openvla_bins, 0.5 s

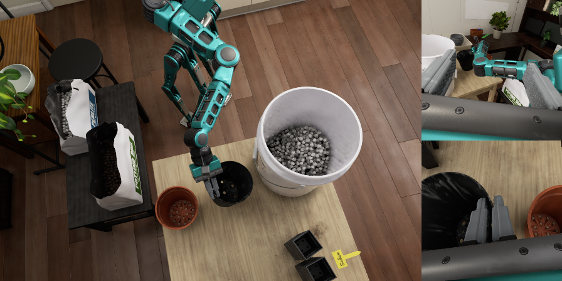R 11 180 1055, 28 89 35, -92 36 -18, 9. L 150 -682 942, -36 90 -25, -93 -31 21, 94. Camera 1257, -6 -36 -93

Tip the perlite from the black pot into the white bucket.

127 150 183 140 163 120 1 128 128 128 128 128 128 255
